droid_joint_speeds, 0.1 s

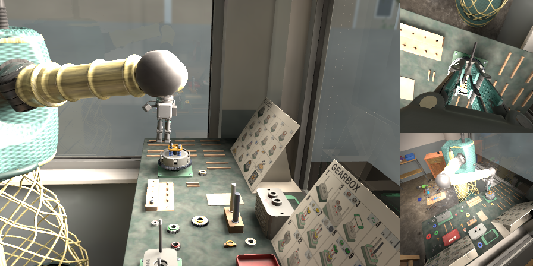R joints 116 63 59 131 -84 -78 -88, 538 -260 152, -4 1 -100, 47 88 -1, 15. Torso joints 693. Base. Camera -70 -1436 640, 52 79 -33, 84 -54 3

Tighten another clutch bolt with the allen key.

[0.07, -0.01, 0.02, -0.03, 0.09, -0.05, -0.03, 0.87, 0.001, 0.000, 0.000, 0.00]
